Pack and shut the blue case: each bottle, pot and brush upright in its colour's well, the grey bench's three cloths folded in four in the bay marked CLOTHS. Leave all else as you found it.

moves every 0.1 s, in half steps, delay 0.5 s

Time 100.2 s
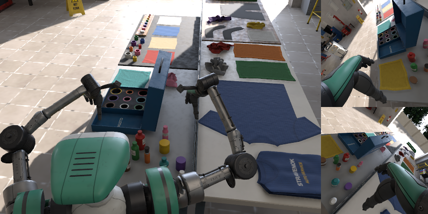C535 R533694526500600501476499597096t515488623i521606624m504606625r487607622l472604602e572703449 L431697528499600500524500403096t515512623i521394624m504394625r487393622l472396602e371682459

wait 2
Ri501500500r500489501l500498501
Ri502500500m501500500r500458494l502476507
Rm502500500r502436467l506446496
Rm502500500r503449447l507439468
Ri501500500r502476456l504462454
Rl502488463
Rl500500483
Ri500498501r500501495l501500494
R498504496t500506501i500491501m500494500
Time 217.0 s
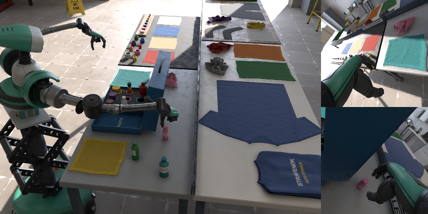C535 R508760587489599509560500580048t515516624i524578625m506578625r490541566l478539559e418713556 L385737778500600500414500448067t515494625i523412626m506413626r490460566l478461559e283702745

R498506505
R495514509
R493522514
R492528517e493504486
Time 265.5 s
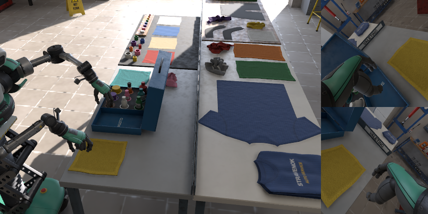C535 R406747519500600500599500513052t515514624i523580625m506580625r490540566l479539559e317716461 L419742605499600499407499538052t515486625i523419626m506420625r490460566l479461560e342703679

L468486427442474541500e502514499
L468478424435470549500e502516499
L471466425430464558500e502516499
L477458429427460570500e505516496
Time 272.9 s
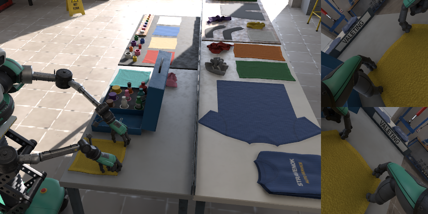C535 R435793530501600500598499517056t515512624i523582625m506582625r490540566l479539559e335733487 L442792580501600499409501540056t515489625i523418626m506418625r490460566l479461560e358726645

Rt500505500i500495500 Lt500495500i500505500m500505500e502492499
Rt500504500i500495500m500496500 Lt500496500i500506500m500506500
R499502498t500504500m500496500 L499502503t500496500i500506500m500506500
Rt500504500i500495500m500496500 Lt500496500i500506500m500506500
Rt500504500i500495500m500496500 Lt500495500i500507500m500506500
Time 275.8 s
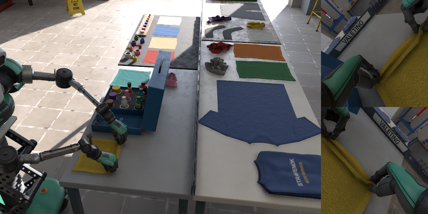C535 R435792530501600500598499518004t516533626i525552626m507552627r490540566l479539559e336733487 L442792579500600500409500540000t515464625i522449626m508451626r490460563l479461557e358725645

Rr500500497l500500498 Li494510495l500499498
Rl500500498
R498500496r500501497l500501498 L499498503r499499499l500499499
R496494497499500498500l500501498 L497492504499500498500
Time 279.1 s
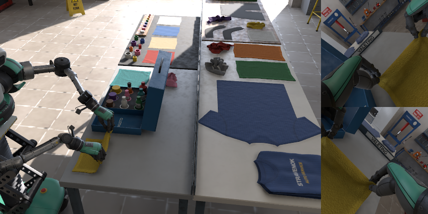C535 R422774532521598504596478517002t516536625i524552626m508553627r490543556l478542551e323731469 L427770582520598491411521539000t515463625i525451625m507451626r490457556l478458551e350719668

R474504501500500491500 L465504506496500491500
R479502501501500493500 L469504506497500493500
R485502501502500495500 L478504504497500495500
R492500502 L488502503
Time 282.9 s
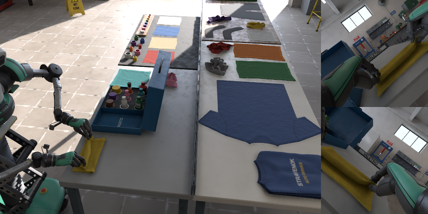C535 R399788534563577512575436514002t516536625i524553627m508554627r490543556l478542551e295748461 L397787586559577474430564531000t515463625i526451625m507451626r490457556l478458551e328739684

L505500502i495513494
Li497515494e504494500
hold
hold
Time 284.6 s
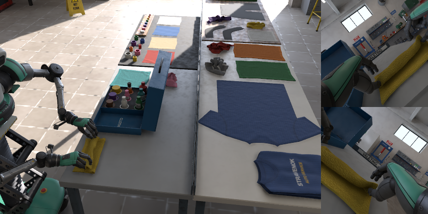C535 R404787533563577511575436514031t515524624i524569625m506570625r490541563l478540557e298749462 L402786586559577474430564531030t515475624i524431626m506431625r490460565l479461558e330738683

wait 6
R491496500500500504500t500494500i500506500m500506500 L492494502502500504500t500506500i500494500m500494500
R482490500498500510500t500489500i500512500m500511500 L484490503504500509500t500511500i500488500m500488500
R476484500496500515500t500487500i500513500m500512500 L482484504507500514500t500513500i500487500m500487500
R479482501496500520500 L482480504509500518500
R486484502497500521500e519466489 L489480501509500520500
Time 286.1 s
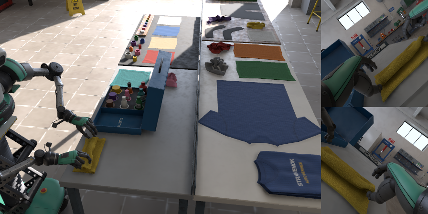C535 R401785533558581511579441515052t515514624i524581625m507581625r490540566l479539559e298746461 L400785587554581476426559533052t515486624i524420626m506419625r490460566l479461559e330735684

R499482503496500524500 L507484497510500522500
R499482503496500524500 L507484497508500523500e524472486
R501484502495500522500 L507484497508500521500
R501484502495500522500 L510484498509500520500
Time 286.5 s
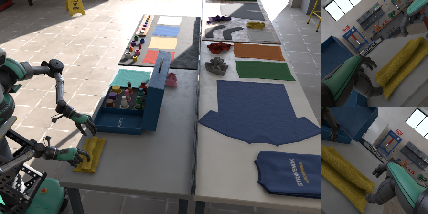C535 R399783534544589508588455516060t515509624i524584625m507584625r490540566l479539559e302739459 L398781587541590482418544536060t515491624i524416626m506416625r490460566l479461559e332730684

R499484503497500521500 L508486498510500522500
R499484503498500519500 L507486497507500519500
R501488502497500517500 L505488497505500515500
L502492499
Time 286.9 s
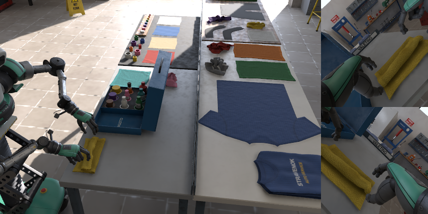C535 R398779534528596505594472517060t515509624i524584625m507584625r490540566l479539559e307735459 L399778587526596489412528539060t515491624i524416626m506416625r490460566l479461559e337725682

hold
hold
hold
R504506500500500504500 L504508498503500505500
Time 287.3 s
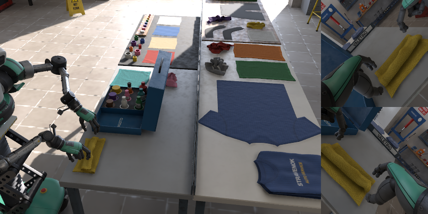C535 R397776534513599502598487518060t515509624i524584625m507584625r490540566l479539559e312732461 L401776586511599495409512540060t515491624i524416626m506416625r490460566l479461559e342721678

R511514499499500512500 L507516497505500511500
R517522499496500515500 L513522494507500514500
R521526499497500517500 L514526493506500517500
R520526500498500519500 L513528494506500517500
R517526499497500517500 L510528498508500516500
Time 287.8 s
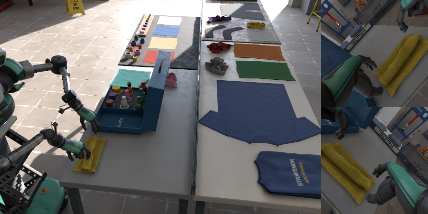C535 R397776534509600501598491518060t515509624i524584625m507584625r490540566l479539559e314731462 L401775586508600496409509541060t515491624i524416626m506416625r490460566l479461559e343721677

R511524499498500510500 L506524499
R504522500 L502522499e506500493
R498522501 L497520499500500500500
R496522500500500500500e500502500 L496518500
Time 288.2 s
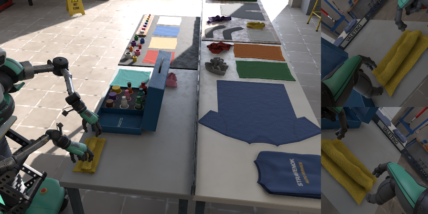C535 R400780534498600500598502518060t515509624i524584625m507584625r490540566l479539559e318732466 L403779585498600501409498541060t515491624i524416626m506416625r490460566l479461559e346721673

R491518500 L491518500
R487514500 L487514502
R481508502 L481508502
R479502503 L479502503
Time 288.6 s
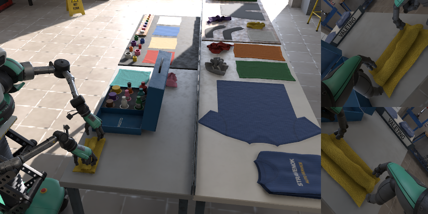C535 R403786534490599498598510518060t515509624i524584625m507584625r490540566l479539559e322734469 L404785585490599504409489540060t515491624i524416626m506416625r490460566l479461559e349722669

R477500502 L478500504
R477500502 L479500503
R479500501 L479500501
R479500501 L479500501
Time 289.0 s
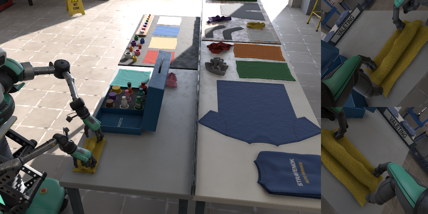C535 R401790534490599498598510518060t515509624i524584625m507584625r490540566l479539559e321734469 L403789585490599504409489540060t515491624i524416626m506416625r490460566l479461559e348723669

R479500501 L479498503
R478500504 L479498503
R479500503 L480500500
R483500501 L483500501
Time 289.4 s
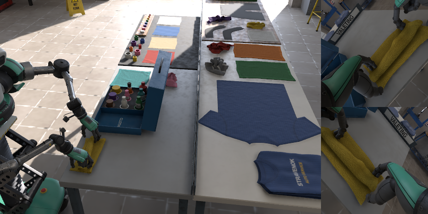C535 R396790534490599499598510518060t515509624i524585625m507584625r490540566l479539559e319735467 L398789586490599504409489540060t515491624i524416626m506416625r490460566l479461559e347724671

R489498501 L489500501
hold
hold
hold
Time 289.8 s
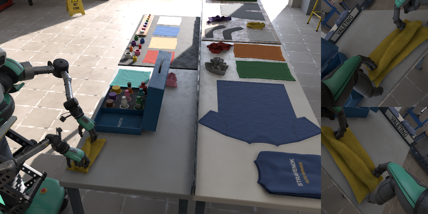C535 R392790535490599499598510518060t515509624i524585625m507584625r490540566l479539559e316735465 L394789586490599504409489540060t515491624i524416626m506416625r490460566l479461559e345724673

hold
R506502499
R513502500
R520502500
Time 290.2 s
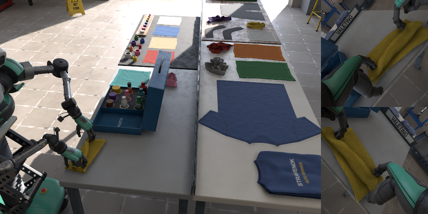C535 R389790535490599499598510518060t515509624i524585625m507584625r490540566l479539559e315735464 L391789586490599504409489540060t515491624i524416626m506416625r490460566l479461559e345724674

R523500498
R525500497
R525498497
R524500495m500501500
R524500495
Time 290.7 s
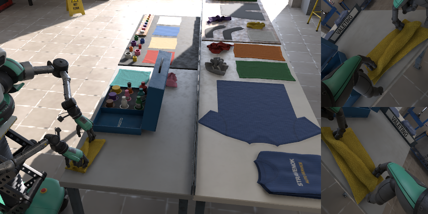C535 R391790535490599499598510518060t515509624i524585625m507584625r490540566l479539559e316735465 L391789586490599504409489540060t515491624i524416626m506416625r490460566l479461559e345724674

R521496499
R520492500
R514486498e511488504
R508480498
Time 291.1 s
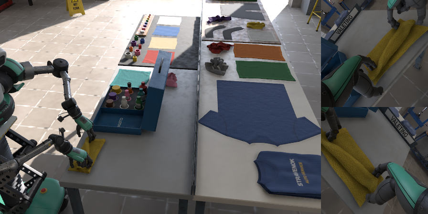C535 R397790534490599499598510518060t515509624i524585625m507584625r490540566l479539559e318735467 L391789586490599504409489540060t515491624i524416626m506416625r490460566l479461559e345724674

R513488498
R517500499
R513508498
R504514500
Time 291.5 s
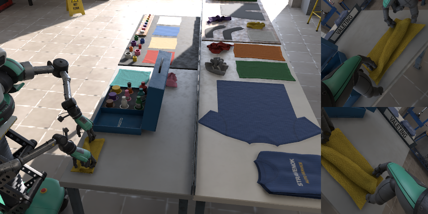C535 R401790534490599499598511518061t515509624i524585625m507584625r490540566l479539559e321735469 L391789586490599504409489540060t515491624i524416626m506416625r490460566l479461559e345724674

hold
hold
hold
hold
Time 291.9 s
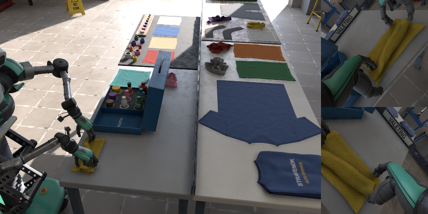C535 R404788534490599498598510518061t515509624i524585625m507585625r490540566l479539559e322734470 L391789586490599504409489540060t515491624i524416626m506416625r490460566l479461559e345724674

hold
R499502498m499499500
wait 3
R492500502 L498500501
R483500501 L496500502
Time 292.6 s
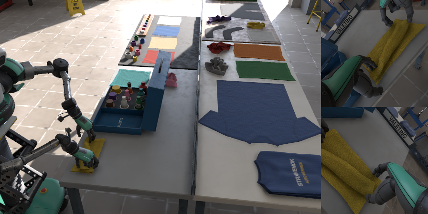C535 R404790534490599498598510518061t515509624i524585625m507585625r490540566l479539559e323734470 L391789586490599504409489540060t515491624i524416626m506416625r490460566l479461559e345724674

R477500502 L496498500
R472500502 L496498500
R473498504m501500500 L494498501
R475498503 L492500502
R473498504 L494500501
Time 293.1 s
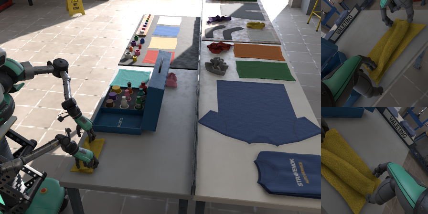C535 R404790534490599498598510518061t515509624i524585625m506584625r490540566l479539559e322734470 L391789586490599504409489540060t515491624i524416626m506416625r490460566l479461559e345724674

R472500502 L494500501
R474500501 L494500501
R475500503 L493500499
R473500504 L493498499
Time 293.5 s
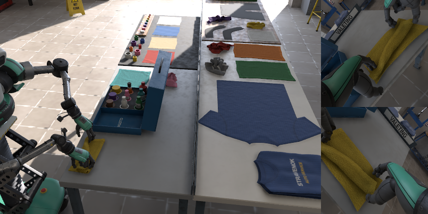C535 R398790534490599498598510518061t515509624i524585625m506584625r490540566l479539559e319735468 L390789587490599504409489540060t515491624i524416626m506416625r490460566l479461559e344724674

R473500504 L494498501
R475498503
R479500501 L496500502
R489500501
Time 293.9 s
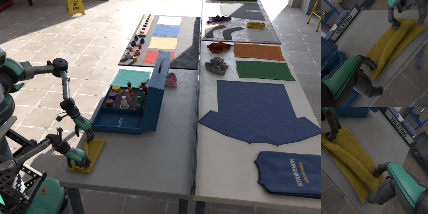C535 R393790535490599499598510518061t515509624i524585625m507584625r490540566l479539559e317735466 L389789587490599504409489540060t515491624i524416626m506416625r490460566l479461559e344724675

hold
hold
hold
R489498501 L493498499
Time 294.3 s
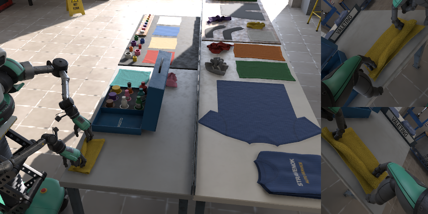C535 R387790536490599499598510518061t515509624i524585625m507584625r490540566l479539559e314735464 L388789587490599504409489540060t515491624i524416626m506416625r490460566l479461559e344724675

R481498502 L485498501
R475496503e494492492 L477498502
R472496502 L475498503
R470496503 L475498503e494494507
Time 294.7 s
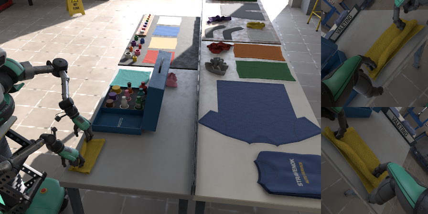C535 R386790536490599499598510518061t515509624i524585625m507584625r490540566l479539559e314735463 L387789587490599504409489540060t515491624i524416626m506416625r490460566l479461559e343724675

R471498505 L475498503
R472500502498500501500 L475498503
R472500502 L475498503
R473496504 L480490500
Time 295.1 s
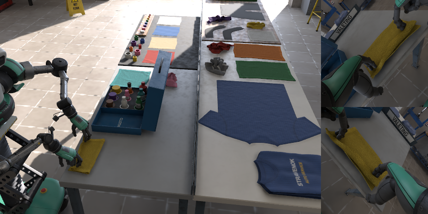C535 R382790536490599499598510518061t515509624i524585625m507584625r490540566l479539559e312734462 L384789587490599504409489540060t515491624i524416626m506416625r490460566l479461559e343724676

R475492503 L487484500
R483484501 L492478502
R492474502 L496474502
R498470501 L500474500
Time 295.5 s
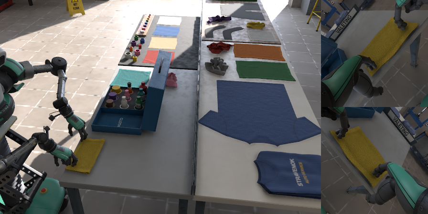C535 R375789537490599498598510518061t515509624i524585625m507584625r490540566l479539559e310734460 L379789588490599504409489540060t515491624i524416626m506416625r490460566l479461559e341724678

R500472500 L502476499
R500474500 L500478500
R500478500 L500480500
R500486500 L500488500
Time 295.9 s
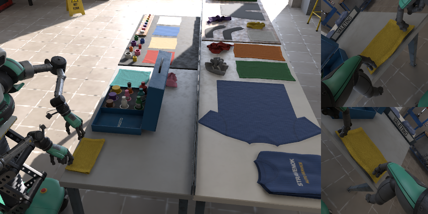C535 R371787537490599498598510518061t515509624i524585625m507584625r490540566l479539559e308733459 L376785588490599504409489540060t515491624i524416626m506416625r490460566l479461559e340723679

hold
hold
hold
hold
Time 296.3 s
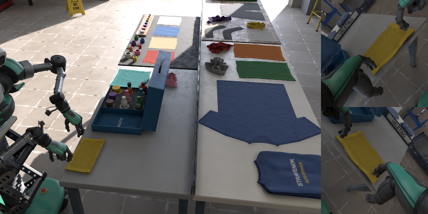C535 R371781537490599498598510518061t515509624i524585625m507584625r490540566l479539559e308731459 L376780588490599504409489540060t515491624i524416626m506416625r490460566l479461559e340721680

R501500502500496500500t500498500i500502500m500503500 L505498497500504500500t500502500i500498500m500498500
R504498505501492497500 L511498495499508498500i500497500m500497500
R507498506501488497500 L518496491497512499500t500502500
R508498507499484498500 L523496489497516499500
R510496513500478496500 L533494486496522500500
R513496514499472494500 L540494486495528498500e509490491
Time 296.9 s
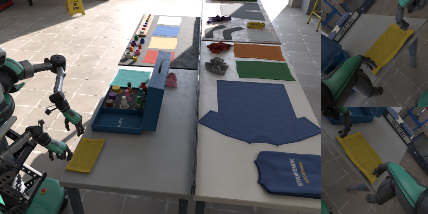C535 R371780537490599498598511518061t515509624i524585625m507584625r490540566l479539559e309731459 L376779588490599504409489540060t515491624i524416626m506416625r490460566l479461559e340721680

R516494515499468494500 L543494484495530498500
R516494515500468496500 L544496481495532498500
R516496515499468494500e508490503 L546494480495532498500
R516496515499468494500 L546494480495532498500
